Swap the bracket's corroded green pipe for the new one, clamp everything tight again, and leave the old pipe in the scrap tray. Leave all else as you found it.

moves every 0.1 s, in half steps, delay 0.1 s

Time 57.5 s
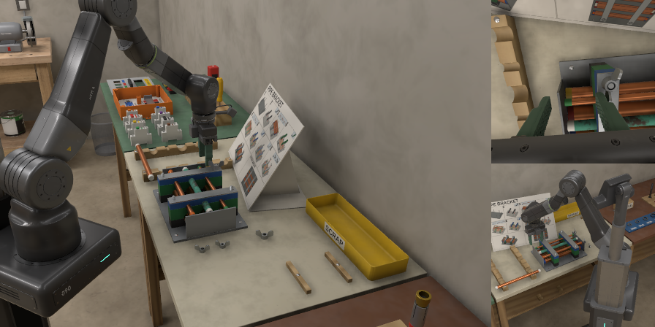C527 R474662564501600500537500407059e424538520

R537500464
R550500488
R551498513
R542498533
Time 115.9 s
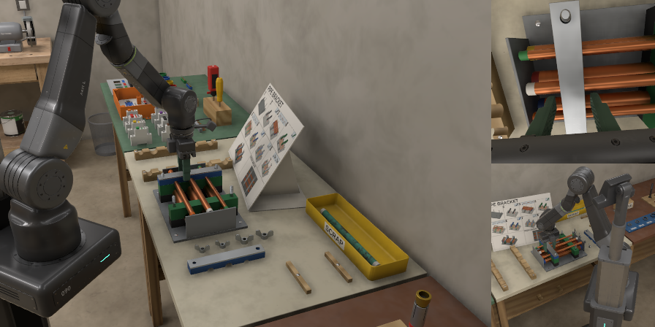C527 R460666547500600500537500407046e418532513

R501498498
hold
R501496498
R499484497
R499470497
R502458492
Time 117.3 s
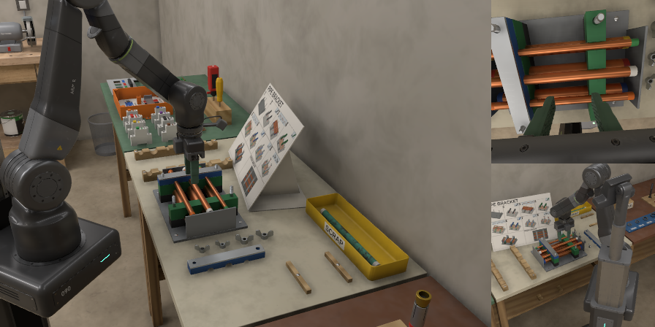C527 R471655519500600500537500407049e418525492

R539500397
R537500396
R537500396
R539500397
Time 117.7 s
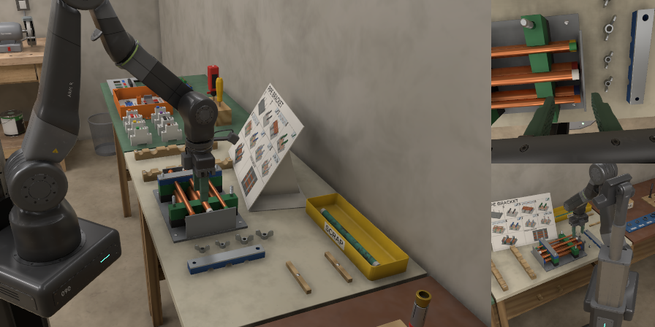C527 R479656496500600501537501407049e423525484

R539502397
R536508404
R530514417
R522518444
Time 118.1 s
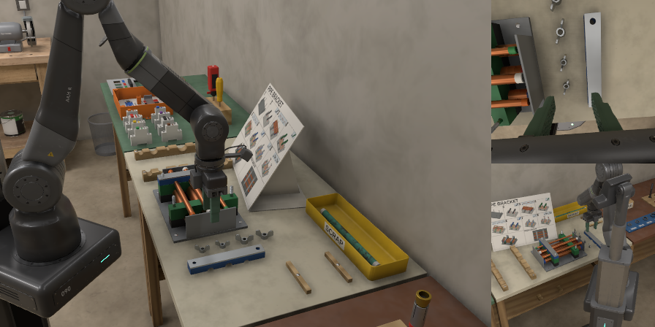C527 R487657475500600501537501407049e430527477

R510520469
R503512488
R500504496
R498500499
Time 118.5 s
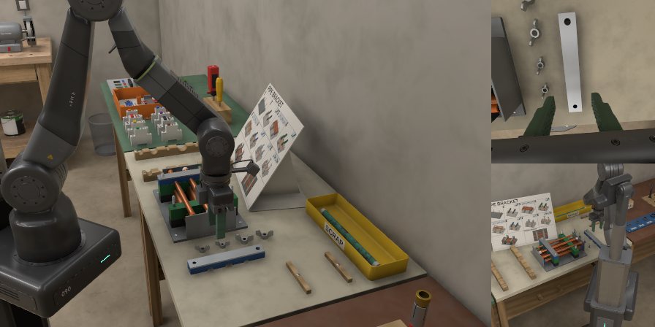C527 R489660469500600500537500407049e434528476

hold
hold
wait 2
R497498501
hold
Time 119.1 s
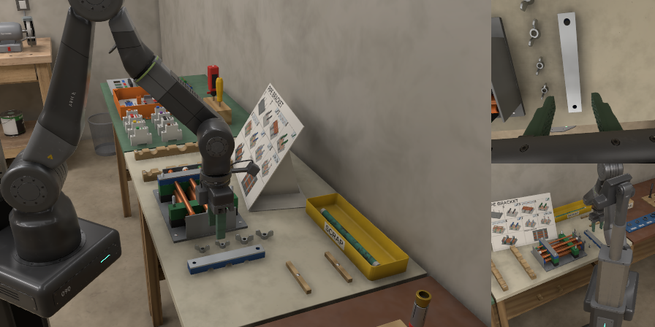C527 R489660469500600500537500407049e434528476

R497500501
hold
hold
R500508500500500500497
R504520502
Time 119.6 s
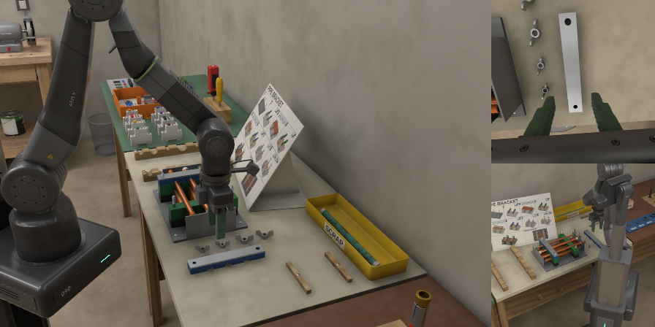C527 R489661469500600500537500407049e434528476

R507538503
R507554503
R505564503
R502566501
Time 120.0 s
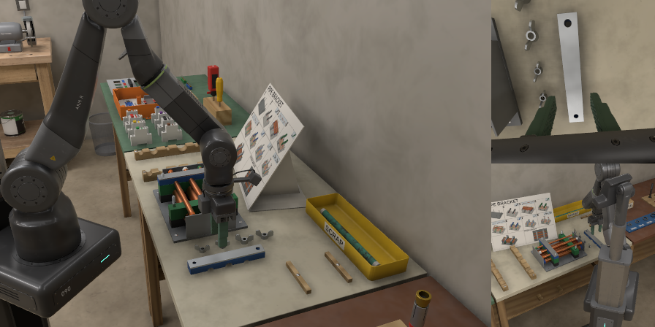C527 R491669470500600500537500407046e441532477

R498554499
R498538499
R498522499
R496512498
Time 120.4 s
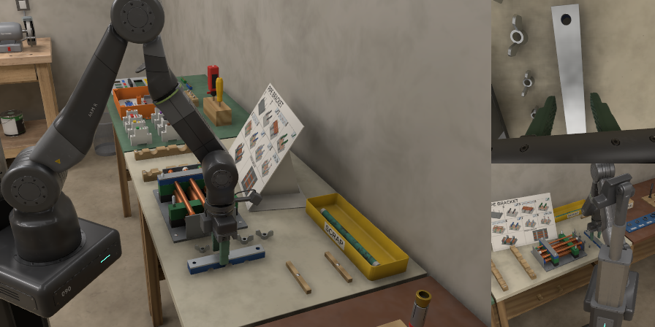C527 R491682470500600500537500407046e453540480

hold
R498500499
R498498499500500500460
R498498499500500500460
R498498499501500498460
hold
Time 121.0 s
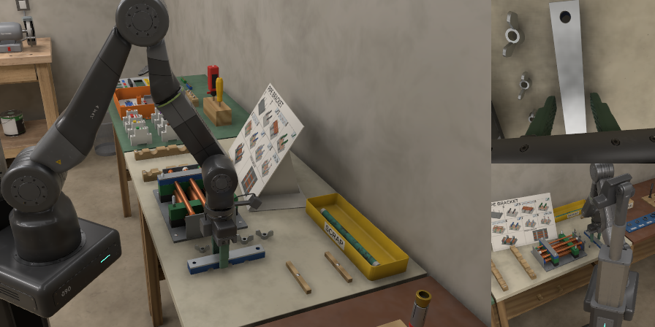C527 R491683470500600500537500407046e453540480

R498500499500502500460
R498500499500500500490
R498500499500500500490
R498500499500500500490
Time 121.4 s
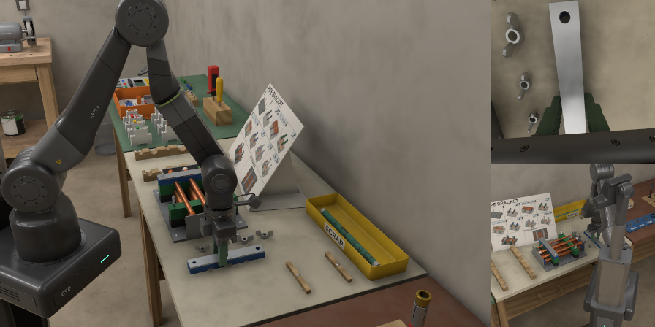C527 R491683470500600500537500407030e453540480

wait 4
R498492499
R498484499
R498466499
R498448499
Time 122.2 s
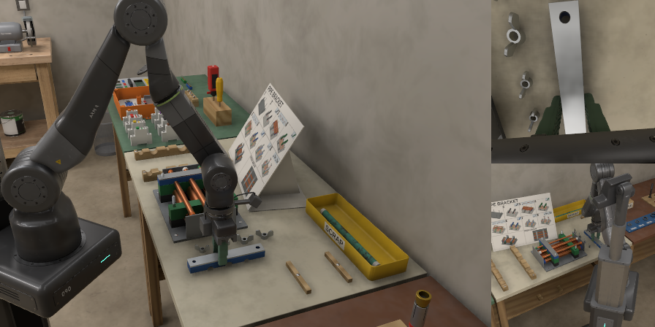C527 R491681470500600500537500407029e450538479

R497424501
R497406503
R491406514
R487416529
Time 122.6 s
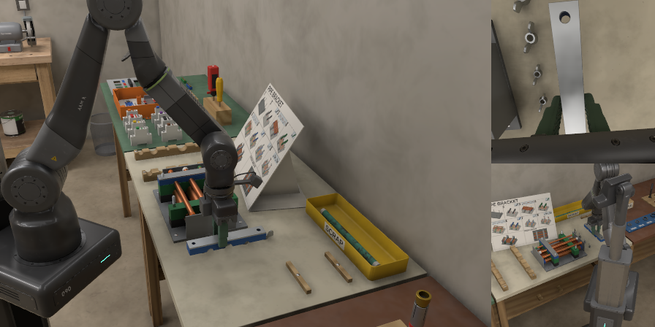C527 R491666470500600500537500407029e439531477

R479436550
R471456566
R464476582
R460490592
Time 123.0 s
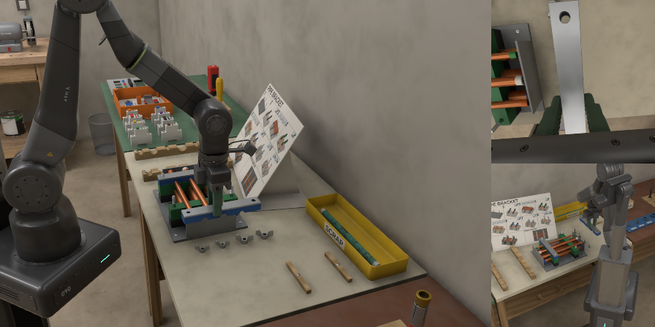C527 R486651483500600499537499407029e422524480

R458498595
R461500594
R463504589
R466512577
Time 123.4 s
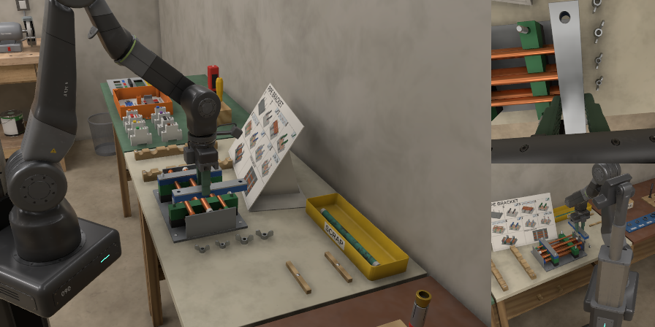C527 R477651504500600499537499407029e417524487

R476520553
R487526529
R495522511
R497514501
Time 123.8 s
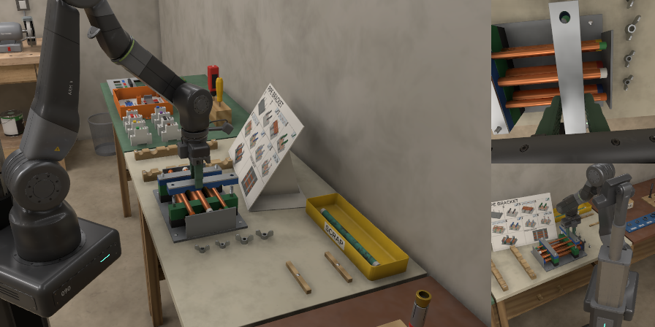C527 R473656515500600500537500407029e419525492

R498510499
R498510499
R499508497
R501504498
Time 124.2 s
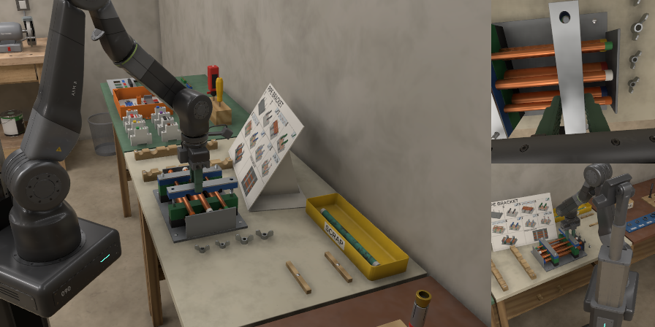C527 R473658515500600500537500407030e420526493

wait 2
R498498499
hold
R499500497
R499508497
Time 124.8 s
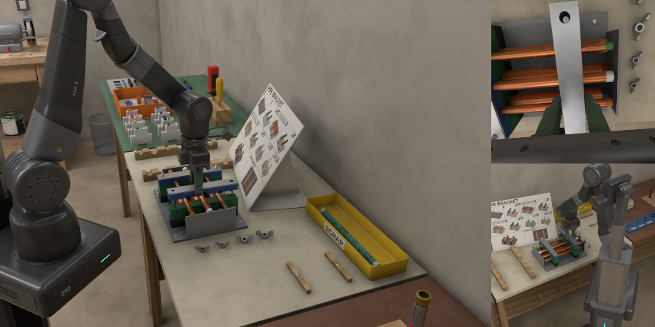C527 R473659515500600500537500407029e421526494

R498518499
R498524499
R499524497
R499516497
